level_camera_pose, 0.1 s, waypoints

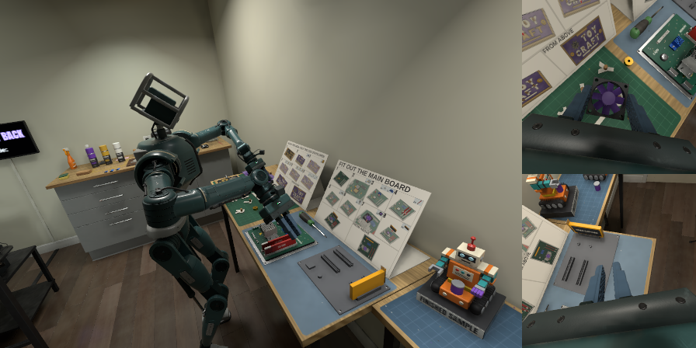R 46 458 635, 48 75 -46, -68 -1 -73, 14. L -42 505 1200, 47 81 -35, -59 0 -80, 57. Base. Camera 643, -5 36 93, 99 13 0
R512615409548575454432499427014 L489626550547581465441500420057 B500500500

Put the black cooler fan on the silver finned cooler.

R512615409548575454431499428014 L489626530546581463437500422047
